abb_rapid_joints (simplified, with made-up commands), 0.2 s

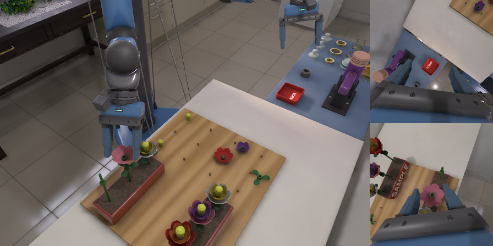R joints 42 11 107 -9 -87 -164, 439 -588 186, 27 -46 -85, -87 -49 -1, 58. L joints -17 33 91 0 -106 131, 632 42 254, 29 -10 -95, -89 -40 -23, 94. Torso joints 742. Base. Camera 806 -846 711, -41 58 -71, 81 58 0
T_ROB_R: MoveAbsJ [42.0,11.1,107.2,-9.4,-87.4,-163.5], v10, fine, tool0;
T_ROB_R: g_MoveTo 58.2;
T_ROB_L: MoveAbsJ [-17.3,32.6,91.4,0.5,-106.3,130.5], v10, fine, tool0;
T_ROB_L: g_MoveTo 94.0;
Set_torso [741.5];
Set_base [0.0,0.0,0.0];

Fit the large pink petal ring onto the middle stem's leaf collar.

T_ROB_R: MoveAbsJ [41.8,10.6,106.0,-10.0,-85.9,-163.3], v60, fine, tool0;
T_ROB_R: g_MoveTo 55.5;
Set_base [-0.1,-0.2,0.0];
